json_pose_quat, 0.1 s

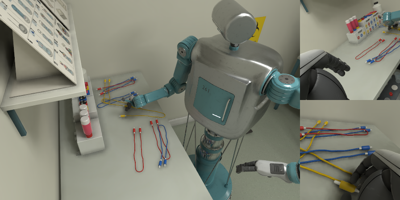R 284 -519 7, 33 -42 -85, -78 -63 0, 10, tips 17 28 107, 18 63 105, 6 43 74. L 291 328 250, -18 -34 -92, -64 75 -15, 96, tips 15 12 123, 21 -106 124, 4 -106 125. Base. Camera 884 410 978, -51 -58 -64, -75 66 0
{"right": {"position": [0.284, -0.519, 0.007], "rotation": [0.121, 0.867, -0.413, 0.249], "gripper": 0.010, "thumb": [0.017, 0.028, 0.107], "index": [0.018, 0.063, 0.105], "middle": [0.006, 0.043, 0.074]}, "left": {"position": [0.291, 0.328, 0.250], "rotation": [0.143, 0.325, -0.926, 0.132], "gripper": 0.096, "thumb": [0.015, 0.012, 0.123], "index": [0.021, -0.106, 0.124], "middle": [0.004, -0.106, 0.125]}, "base": [0.000, 0.000, 0.000]}

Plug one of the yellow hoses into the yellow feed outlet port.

{"right": {"position": [0.281, -0.519, -0.001], "rotation": [0.118, 0.868, -0.414, 0.247], "gripper": 0.011, "thumb": [0.018, 0.029, 0.107], "index": [0.017, 0.066, 0.108]}, "left": {"position": [0.292, 0.327, 0.250], "rotation": [0.143, 0.325, -0.926, 0.131]}}
